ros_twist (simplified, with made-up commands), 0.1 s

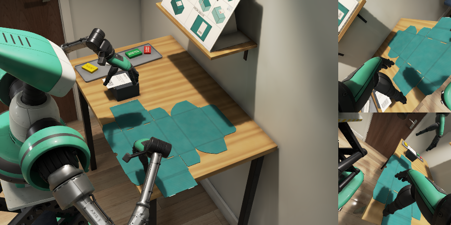R 353 -119 95, 0 8 -100, 4 100 8, 96, tips 15 -12 123, 21 106 124, 4 106 125, -13 107 122, -28 104 102. L 409 209 211, -11 7 -99, -95 28 13, 96, tips 15 12 123, 21 -106 124, 4 -106 125, -12 -107 122, -28 -104 102. Base. Camera -45 -1075 1255, 35 66 -66, 89 -45 2

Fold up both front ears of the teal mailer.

right_twist: {linear: {x: 0.000, y: 0.000, z: 0.000}, angular: {x: 0.00, y: 0.00, z: 0.00}}
right_gripper: {position: 0.096}
right_thumb: {thumb_x: 0.000, thumb_y: 0.000, thumb_z: 0.000}
right_index: {index_x: 0.000, index_y: 0.000, index_z: 0.000}
right_middle: {middle_x: 0.000, middle_y: 0.000, middle_z: 0.000}
right_ring: {ring_x: 0.000, ring_y: 0.000, ring_z: 0.000}
right_little: {little_x: 0.000, little_y: 0.000, little_z: 0.000}
left_twist: {linear: {x: -0.062, y: 0.004, z: -0.119}, angular: {x: 0.01, y: 0.25, z: -1.17}}
left_gripper: {position: 0.096}
left_thumb: {thumb_x: 0.000, thumb_y: 0.000, thumb_z: 0.000}
left_index: {index_x: 0.000, index_y: 0.000, index_z: 0.000}
left_middle: {middle_x: 0.000, middle_y: 0.000, middle_z: 0.000}
left_ring: {ring_x: 0.000, ring_y: 0.000, ring_z: 0.000}
left_little: {little_x: 0.000, little_y: 0.000, little_z: 0.000}
cmd_vel: {linear: {x: 0.000, y: 0.000}, angular: {z: 0.00}}
